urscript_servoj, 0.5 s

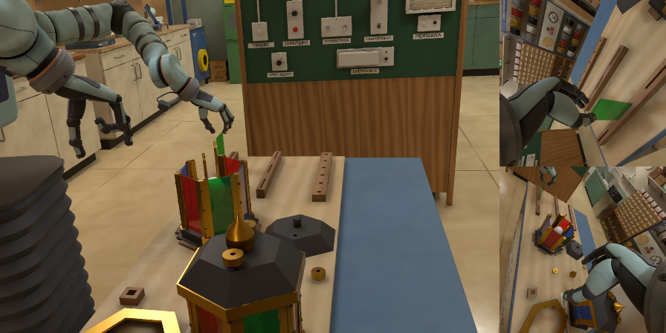R joints 146 92 -147 129 -92 33 -173, 408 -248 290, 0 0 -100, 80 60 0, 40, tips 13 3 104, 13 75 105, 5 37 62. L joints 79 74 -93 116 54 -70 87, 509 292 147, 10 32 -94, -98 18 -5, 20, tips 13 -23 104, 18 -55 105, 4 -56 105. Torso joints 289. Base. Camera 665 -912 491, -6 93 -35, 100 4 -8
servoj([2.5428, 1.6062, -2.5628, 2.2599, -1.5971, 0.5764, -3.0127]) # right
rq_move(128) # right
set_thumb([0.013, 0.003, 0.104]) # right
set_index([0.013, 0.075, 0.105]) # right
set_middle([0.005, 0.037, 0.062]) # right
servoj([1.3819, 1.2928, -1.6296, 2.0313, 0.9374, -1.2228, 1.5224]) # left
rq_move(190) # left
set_thumb([0.013, -0.023, 0.104]) # left
set_index([0.018, -0.055, 0.105]) # left
set_middle([0.004, -0.056, 0.105]) # left
set_torso([0.289])
set_base([0.000, 0.000, 0.0000])

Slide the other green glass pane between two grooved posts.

servoj([2.5446, 1.6065, -2.5635, 2.2611, -1.5998, 0.5778, -3.0105]) # right
rq_move(127) # right
set_thumb([0.013, 0.003, 0.105]) # right
servoj([1.3167, 1.2722, -1.6334, 1.9987, 0.8470, -1.1723, 1.5299]) # left
set_index([0.018, -0.056, 0.105]) # left
set_base([0.000, 0.000, 0.0002])
